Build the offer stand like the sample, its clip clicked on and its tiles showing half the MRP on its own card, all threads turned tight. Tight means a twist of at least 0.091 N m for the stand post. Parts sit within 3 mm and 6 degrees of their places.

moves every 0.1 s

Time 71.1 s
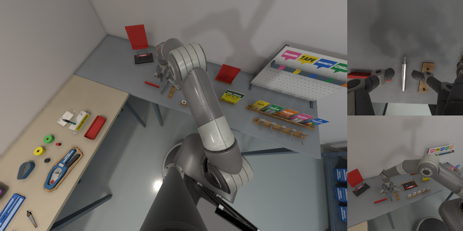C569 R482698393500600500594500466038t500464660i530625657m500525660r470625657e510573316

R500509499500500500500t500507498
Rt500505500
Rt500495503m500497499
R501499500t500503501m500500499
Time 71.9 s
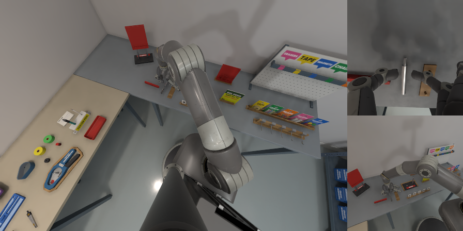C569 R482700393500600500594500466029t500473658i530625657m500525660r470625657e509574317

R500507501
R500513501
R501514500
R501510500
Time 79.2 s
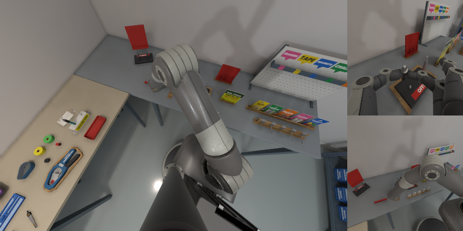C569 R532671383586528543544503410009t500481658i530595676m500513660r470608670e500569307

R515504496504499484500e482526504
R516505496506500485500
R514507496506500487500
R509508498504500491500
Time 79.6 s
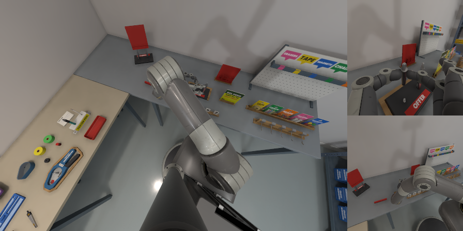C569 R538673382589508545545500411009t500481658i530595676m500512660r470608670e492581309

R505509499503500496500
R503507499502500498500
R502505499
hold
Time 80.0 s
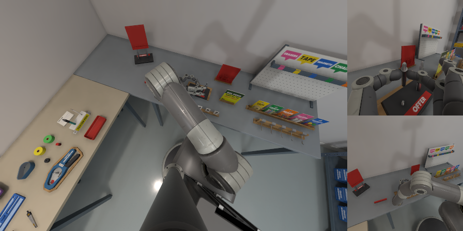C569 R540676381589500545545500411009t500481658i530595676m500512660r470608670e490587310

hold
hold
hold
hold
R500500500
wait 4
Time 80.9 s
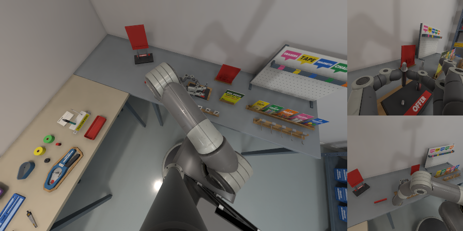C569 R540676382589500545545500411009t500481658i530595676m500512660r470608670e490587310

R500499500499499502500
R499499500498499505500
R500499499496500508500
R500499499495501511500
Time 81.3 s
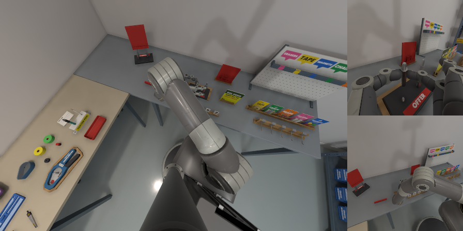C569 R540676382589508546546500411009t500481658i530595676m500512660r470608670e493582310

R500499499494501513500
R500499499493500514500
R499499499493500515500
R499499499493500514500
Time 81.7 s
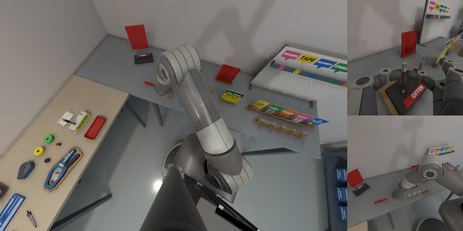C569 R539677381585530543545501411009t500481658i530595676m500512660r470608670e504569310

R500500500494500511500
R500500500496500509500
R499499500498500506500
R500499499499500503500
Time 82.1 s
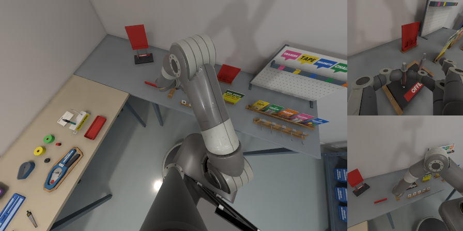C569 R539677381580544541545501411009t500481658i530595676m500512660r470608670e511562309

hold
hold
hold
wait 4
R501500500499500502500
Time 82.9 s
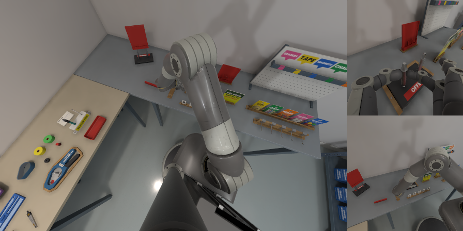C569 R539677381579545541545501411009t500481658i530595676m500512660r470608670e512561309

R501501500498500503500
R502501500
R501502500
R500503500
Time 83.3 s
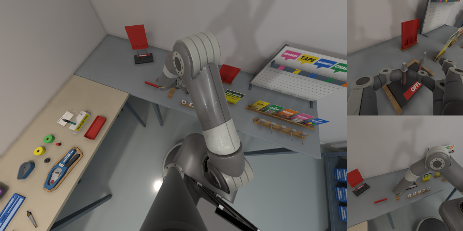C569 R539678381578548540545501411009t500481658i530595676m500512660r470608670e514561309

R500502500
R500502500
R500502500
hold
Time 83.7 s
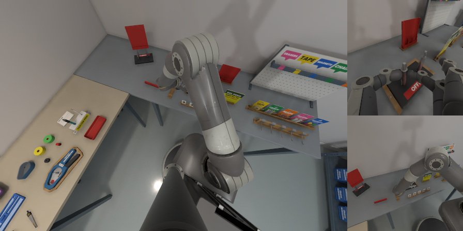C569 R539679381578548540545501411009t500481658i530595676m500512660r470608670e513561310

hold
R500500499
hold
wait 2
R500501500
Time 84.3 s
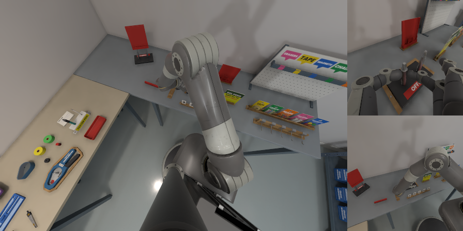C569 R539679381578548540545501411009t500481658i530595676m500512660r470608670e513561310

R500502500
R500503500
R500503500
hold
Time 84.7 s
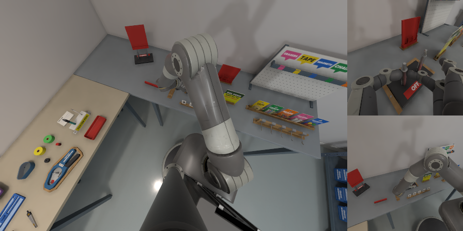C569 R539680381578548540545501411009t500481658i530595676m500513660r470608670e513562311

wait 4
R501501500t500502499m500497499
R501500500t500499500m500499500
Rt500498500m500502500
Rt500497500m500503500
R500499500500501503500t500496500m500505500e509497501
R500498500501503507500t500492500i500509496m500510500r500505497
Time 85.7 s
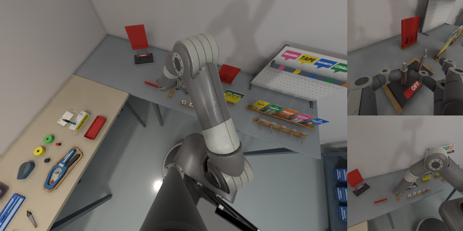C569 R539680381577549540545502411014t500478658i530595676m500515660r470608670e515561310

R501498500502504511500t500486501i500517491m500516500r500507495
R501497501503506514500t500489501i500522486
R501497501502508517500t500493501i500518487r500511491
R501497501502509519500i500513490r500509492
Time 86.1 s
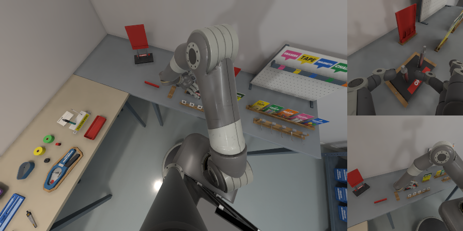C569 R539679381569563535535513407040t500467658i530616664m500530660r470615665e524555309

R502497501502509520500t500499499i500508494r500509492
R502497500501510520500r500509492
R502497500500511519500i500502498r500507494
R502497501500512519500r500503497
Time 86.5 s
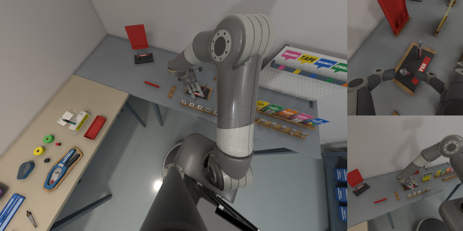C569 R539678381553581527514522404042t500466657i530623658m500531660r470622660e537549307

R501497502499512519500i500502498r500503497
R502497501499512518500r500503497
R502498501498513518500
R502498501497513518500
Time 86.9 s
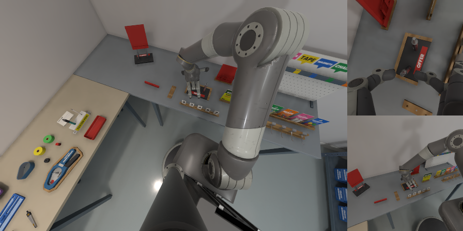C569 R539677381533593517489521403042t500466657i530622659m500531660r470621660e550546306

R502498501496514518500r500505496
R502499501495514517500i500503497
R502499501495513515500r500502498
R501499501495512514500
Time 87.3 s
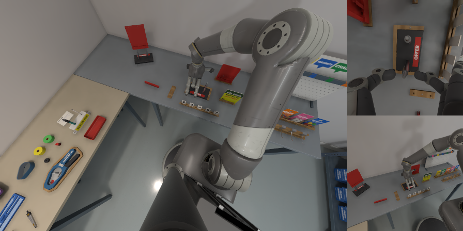C569 R540677382512599506464509407042t500466657i530622659m500531660r470625657e562548306

R501500501496509511500
R502500500497506507500i500504496
R500500500498503504500
R500500500
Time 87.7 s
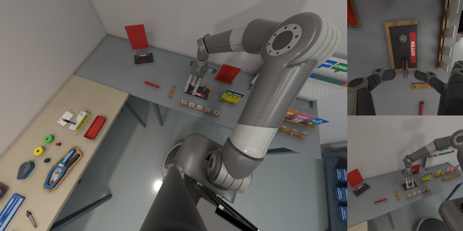C569 R540676382500600500454500411042t500466657i530622659m500531660r470624657e569550307

hold
hold
Rt500500501m500501501
Rt500494508i500499501m500507507r500496504
Rt500478517i500488509m500525517r500485511
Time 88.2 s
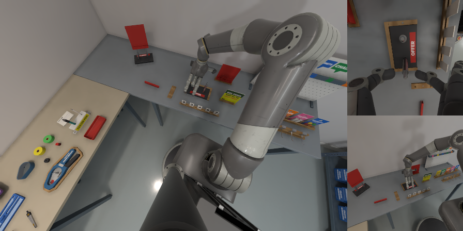C569 R540677382500600500454500411051t500462662i530621661m500536665r470622659e569550307

Rt500461519i500482513m500545518r500475517
Rt500451510i500476514m500548509r500472516
Rt500464502i500479510r500480510
Rt500478498i500486506m500514498
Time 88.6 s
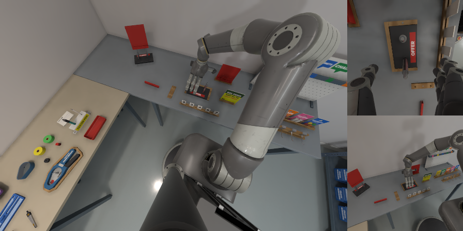C569 R540677382500600500454500411151t500413677i530594676m500588678r470593677e569550307

Rt500491498
Rm500502500
Rt500503499i500494500m500495500r500495500
Rt500512500i500487500m500487500r500487500
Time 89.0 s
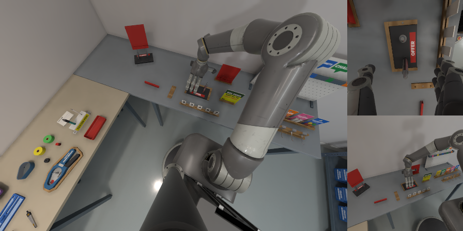C569 R540677382500600500454500411152t500411676i530587678m500586678r470587678e569550307

Rt500512500i500488500m500488500r500488500
Rt500510500i500488500m500489500r500488500
Rt500507500i500488500m500489500r500488500
Rt500506500i500488500m500488500r500488500
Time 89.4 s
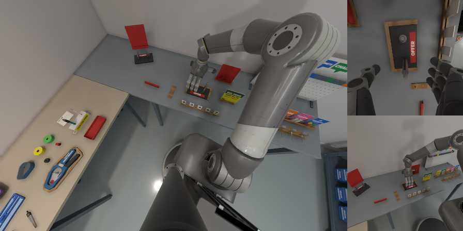C569 R540677382500600500454500411124t500423677i530570678m500570678r470570678e569550307

Rt500506499i500488500m500489500r500488500
Rt500507499i500488500m500488500r500488500
Rt500508499i500488500m500488500r500488500
Rt500509500i500488500m500488500r500488500
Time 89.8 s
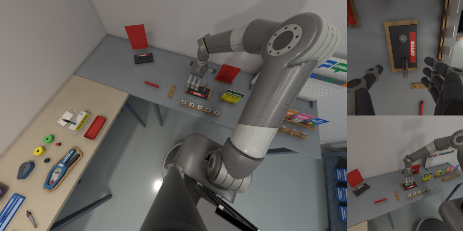C569 R540677382500600500454500411101t500431676i530555678m500556678r470556678e569550307

Rt500510500i500488500m500488500r500488500
Rt500511500i500488500m500488500r500488500
Rt500511500i500488500m500488500r500488500
Rt500511500i500488500m500488500r500488500
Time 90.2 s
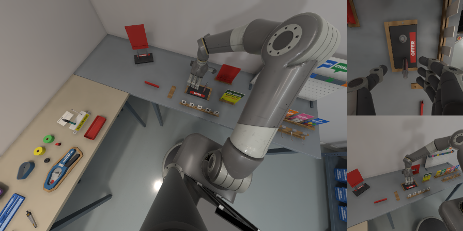C569 R540677382500600500454500411075t500443676i530541678m500541678r470541678e569550307

Rt500511500i500488500m500488500r500488500
Rt500512500i500488500m500488500r500488500
Rt500512500i500488500m500488500r500488500
Rt500512500i500495500m500495500r500495500
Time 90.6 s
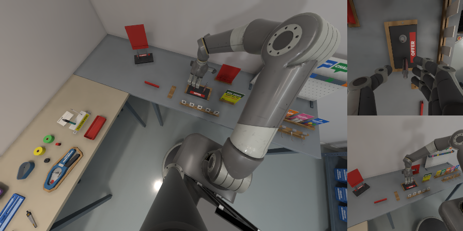C569 R540677382500600500454500411048t500456676i530527678m500527678r470527678e569550307

Rt500512500i500495500m500494500r500495500
Rt500512500i500496500r500496500
Rt500512500
Rt500501500i500499500r500499500
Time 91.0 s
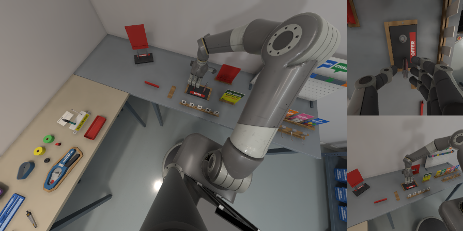C569 R540677382500600500454500411031t500469676i530523678m500523678r470523678e569550307

Rt500508498i500495499m500495499r500495499
Rt500504500i500499500m500499500r500499500
Rt500505500i500501500
Rt500501500i500501500m500501500
Rt500511496i500495498m500495498r500495498
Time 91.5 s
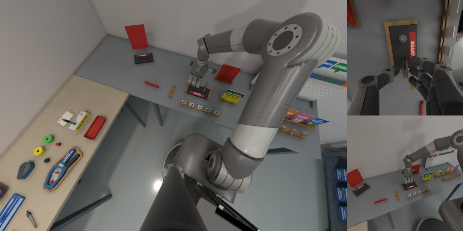C569 R540677382500600500454500411025t500473676i530522678m500522678r470521678e569550307

Rt500502500i500501500m500501500r500501500
hold
Ri500503501
hold
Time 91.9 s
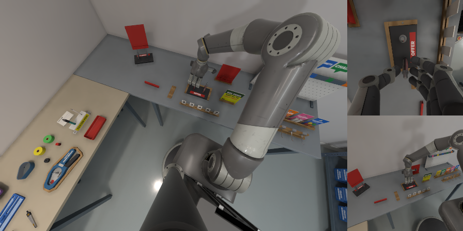C569 R540677382500600500454500411021t500477675i530522678m500521678r470522678e569550307

hold
Rt500503500i500499500m500498500r500499500
Rt500499500i500501500m500500501r500501500
Rt500500501i500499500m500499500r500499500
R500500499t500499500
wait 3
R500500500500501500500t500504500i500496500m500495500r500496500
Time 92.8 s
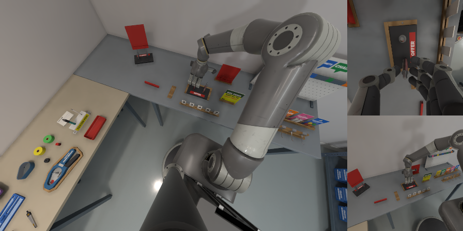C569 R540677382500600500454500411022t500476676i530521678m500521678r470521678e569550307

R500500500500502500500
R500500500500504500500t500504500i500495500m500495500r500496500
R500500500500506500500t500504500i500496500m500497500r500496500
R500500500500511500500t500501500i500500499m500499500r500499500
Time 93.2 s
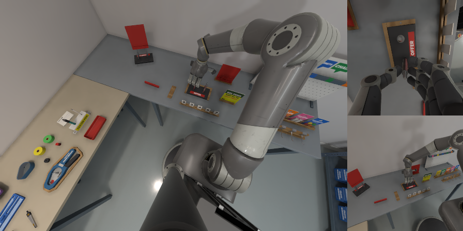C569 R540677382500600500449500414014t500480676i530516678m500517678r470517678e568550307

R500500500500519500500t500505498i500499499m500497498r500499499
R501500500500534500500t500509496i500497498m500494497r500497498
R500500499500548500500t500510496m500493497
R500499499500553500500i500496499m500492498r500497499
